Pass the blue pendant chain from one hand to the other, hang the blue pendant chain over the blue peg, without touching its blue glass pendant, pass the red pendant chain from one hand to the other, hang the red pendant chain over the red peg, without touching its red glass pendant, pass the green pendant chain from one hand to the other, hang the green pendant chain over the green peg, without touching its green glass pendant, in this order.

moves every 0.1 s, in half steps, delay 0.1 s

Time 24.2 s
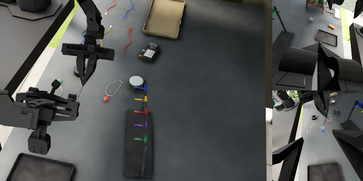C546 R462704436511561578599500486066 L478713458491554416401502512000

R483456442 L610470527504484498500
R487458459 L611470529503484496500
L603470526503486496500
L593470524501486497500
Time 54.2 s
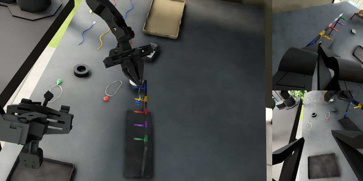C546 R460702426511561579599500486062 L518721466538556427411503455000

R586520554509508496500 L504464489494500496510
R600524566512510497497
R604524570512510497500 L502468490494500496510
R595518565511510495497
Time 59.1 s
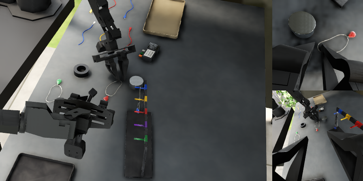C546 R485711442519554582597500478044 L504758508527577443410500457015

hold
L502504495
L503506496500500500497
L503504496
L500502496500500500497
hold
L497502495500502500497
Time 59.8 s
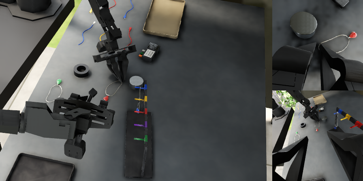C546 R485711442519554582597500478044 L504758508528577443410500456009

hold
L494504492500502500497
hold
L494502492
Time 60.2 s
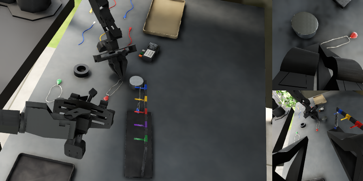C546 R485711442519554582597500478044 L505758508528577443410500456000

hold
hold
hold
hold
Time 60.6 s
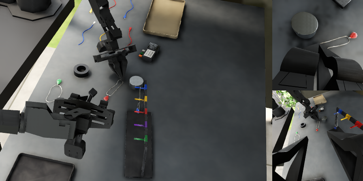C546 R485711442519554582597500478044 L505758508528577443410500456000

L498486487497502499500
L500468482494504496500
R502484504 L501446475493504494500
R502486508 L501422469489506492500
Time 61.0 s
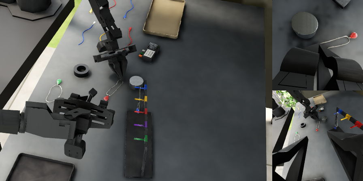C546 R485711442519554582598500478044 L505758508528577443410500456000

R503488516 L498402463489510490500
R507492528 L496388460488512488500
R511496541500500496500 L494378459487516486500
R515500555 L489370454485518487500
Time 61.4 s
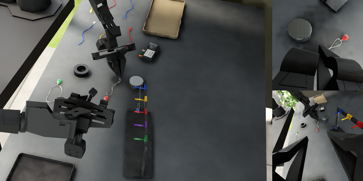C546 R485712443518554582598500478044 L503753506526576441409499459000

R515502564 L484362448482522486500
R516500566 L481356441482526486500
R515498559 L477354433480528485500
R513494551 L476354425480530485500
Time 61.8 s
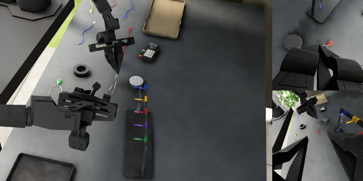C546 R487714451518554582598500478044 L500741500521573435405499468000

R512490539 L474364417479530488500
R510486526 L475376410480530492500
L478386402481530493500
R506482508502502495500 L482400398484528494500
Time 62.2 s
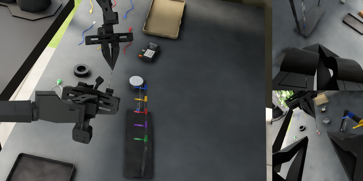C546 R488716458518555582598500478044 L495727489512568428401500484000

L487418398488526497500
L487424402488524497500
L490426414489520496500
L491432429489518496500
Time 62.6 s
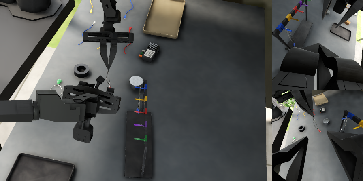C546 R489716458519554582597499478044 L493714474502563422400501498000

L493444448
L496456464492508497500
L498466477495506498500
hold
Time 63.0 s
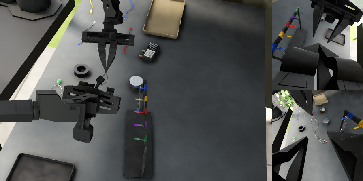C546 R489716458519554582597499478044 L492708465497560420400501505000

hold
hold
hold
hold
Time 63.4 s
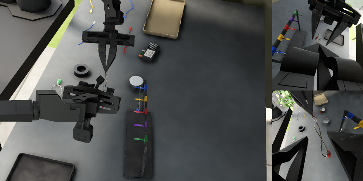C546 R489716458519554582597499478044 L492707464496560420400501507000

hold
hold
hold
hold
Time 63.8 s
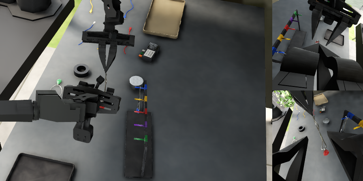C546 R489716458519554582597499478044 L492707464496560420400501507000

hold
hold
hold
hold
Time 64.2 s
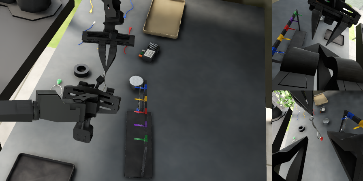C546 R489716458519554582597499478044 L492707464496560420400501507000

hold
hold
hold
hold
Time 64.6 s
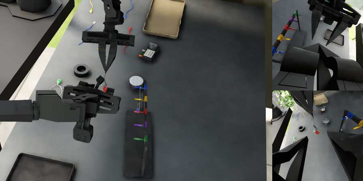C546 R489716458519554582597499478044 L492707464496560420400501507000

hold
hold
hold
hold
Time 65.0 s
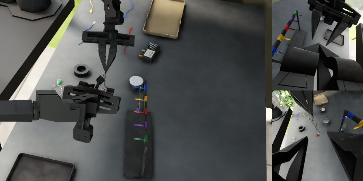C546 R489716458519555582597499478044 L492707464496560420400501507000

hold
hold
hold
hold
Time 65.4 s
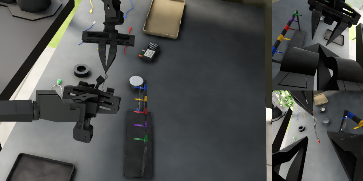C546 R489716458519555582597499478044 L492707464496560420400501507000

hold
hold
hold
hold
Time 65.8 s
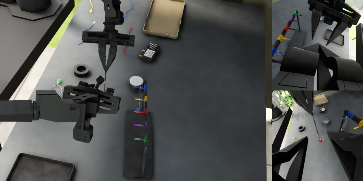C546 R489717458519555582597499478044 L492707464496560420400501507000

hold
hold
hold
hold
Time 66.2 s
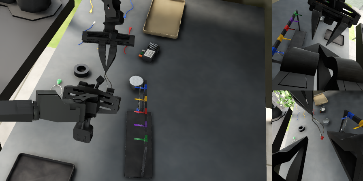C546 R489717458519555582597499478044 L492707464496560420400501507000

hold
hold
hold
hold
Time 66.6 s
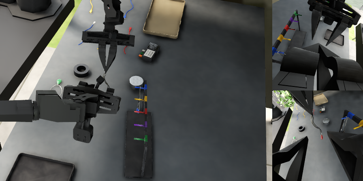C546 R489717458519555582597499478044 L492707464495560420400501507000

hold
hold
hold
hold
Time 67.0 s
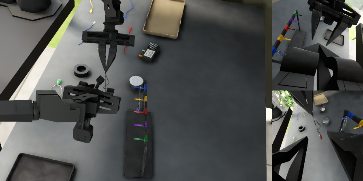C546 R489717458519555582597499478044 L492707464495560420400502507000

hold
hold
hold
hold
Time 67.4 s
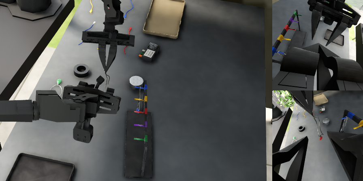C546 R489717458519555582597499478044 L492707464495560420400502507000

hold
hold
hold
hold
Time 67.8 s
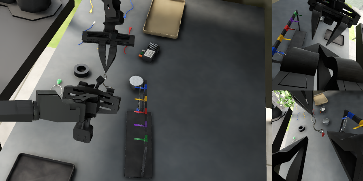C546 R489717458519555582597499478044 L492707464495560420400502507000

hold
hold
hold
hold
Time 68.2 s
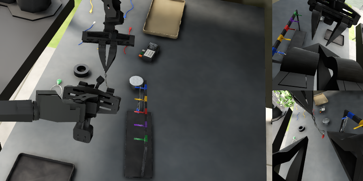C546 R489717458519555582597499478044 L492707464495560420400502507000

hold
hold
hold
hold
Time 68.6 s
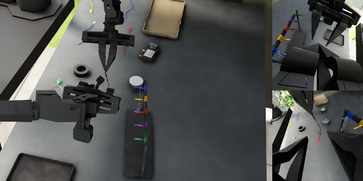C546 R489717458519555582597499478044 L492707464495560420400502507000

hold
hold
hold
hold
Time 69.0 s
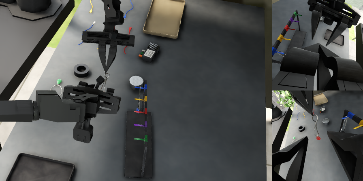C546 R489717458519555582597499478044 L492707464495560420400502507000

hold
hold
hold
hold
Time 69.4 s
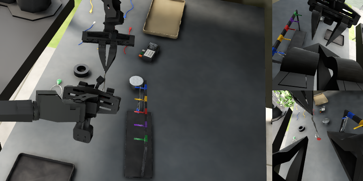C546 R489717458519555582597499478044 L492707464495560420400502507000

hold
hold
hold
hold
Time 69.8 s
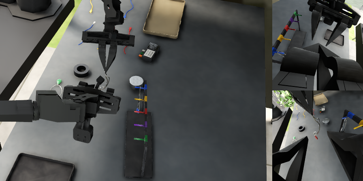C546 R489717458519555582597499478044 L492707464495560420400502507000

hold
hold
hold
hold
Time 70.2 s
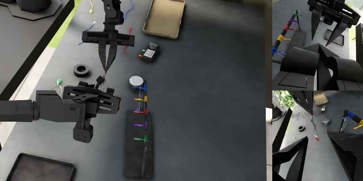C546 R489717458519555582597499478044 L492707464495560420400502507000

hold
hold
hold
hold
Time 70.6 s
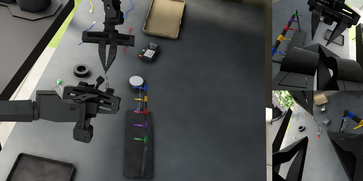C546 R489717458519555582597499478044 L492707464495560420400502507000

hold
hold
hold
hold
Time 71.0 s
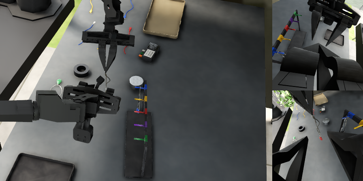C546 R489717458519555582597499478044 L492707464495560420400502507000

hold
hold
hold
hold
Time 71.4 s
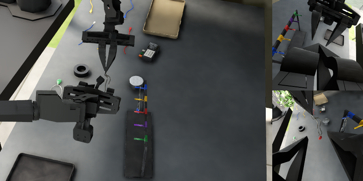C546 R489717458519555582597499478044 L492707464495560420400502507000

hold
hold
hold
hold
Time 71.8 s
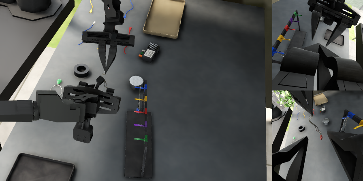C546 R489717459519555582597499478044 L492707464495560420400502507000

hold
hold
hold
hold
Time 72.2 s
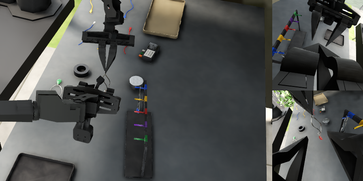C546 R489717459519555582597499478044 L492707464495560420400502507000

hold
hold
hold
hold
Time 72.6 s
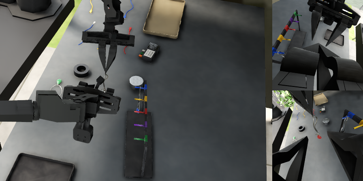C546 R489717459519555582597499478044 L492707464495560420400502507000

hold
hold
hold
hold
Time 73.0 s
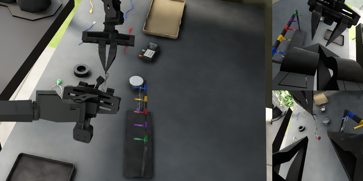C546 R489717459519555582597499478044 L492707464495560420400502507000

hold
hold
R505476511502500495497
R507476519503500496496
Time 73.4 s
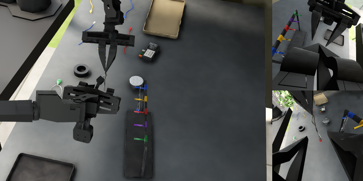C546 R489717459519555582597499478044 L492707464495560420400502507000

R513474536
R516474548503500496497
R514476553
R511476550503498496497
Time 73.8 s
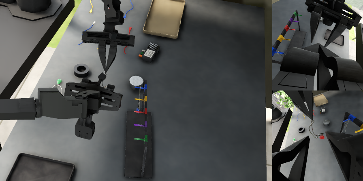C546 R490716462519554582597500477037 L492707464495560420400502507000

R507478539
R503478525
hold
hold
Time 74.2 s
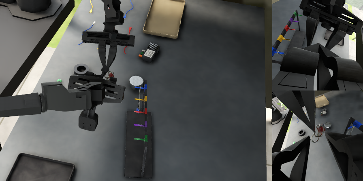C546 R491716468519554582597500478034 L492707464495560420400502507000

hold
hold
hold
R502480504503500496466
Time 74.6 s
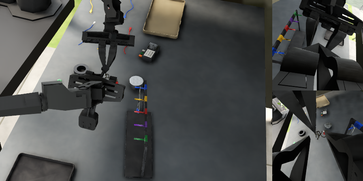C546 R491715468519554582598500478034 L492707464495560420400502507000

hold
hold
hold
hold
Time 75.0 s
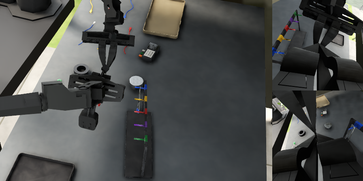C546 R491715468519554582598500478000 L492707464495560420400502507000

hold
hold
hold
hold
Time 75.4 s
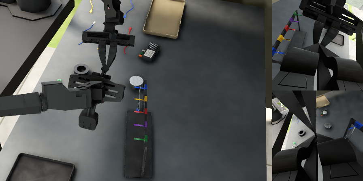C546 R491715468519554582598500478000 L492707464495560420400502507000

hold
hold
hold
hold
